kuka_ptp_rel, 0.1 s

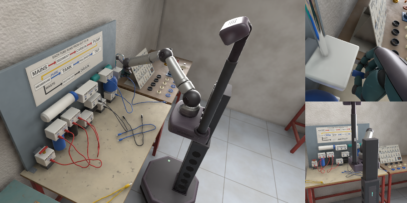R joints 34 64 25 60 116 -46 -63, 710 -304 211, 38 14 -92, -6 -98 -18, 0, tips 13 38 104, 18 61 108, 6 45 62, -10 43 56, -22 42 51. Torso joints 779. Base. Camera 44 1063 1161, 19 -76 -62, -93 -35 14

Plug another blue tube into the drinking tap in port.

PTP_REL {A1 0.00, A2 -0.40, A3 -0.24, A4 0.71, A5 -0.15, A6 0.18, A7 1.01}
GRIP(3.7)
SET_thumb({thumb_x 0.5, thumb_y -2.8, thumb_z 1.1})
SET_index({index_x 0.0, index_y 2.0, index_z 0.5})
SET_base({forward 0.3, left 0.0, turn_left 0.04})
